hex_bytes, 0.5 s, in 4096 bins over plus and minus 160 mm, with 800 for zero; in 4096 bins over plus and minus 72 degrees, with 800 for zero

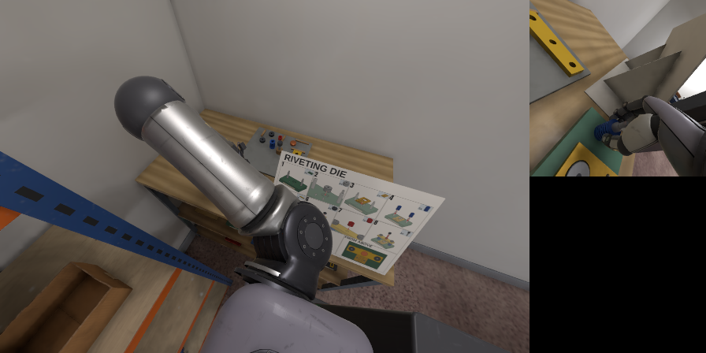R -21 582 348, 2 100 1, 91 -2 -41, 20, tips 12 23 104, 20 55 105, 5 56 105, -8 36 47. Base. Head -67 55. Camera 649, 0 82 57, 100 0 0

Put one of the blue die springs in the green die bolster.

8007FD812800800800D107F476A82980586081E801843813800800800800800800800800
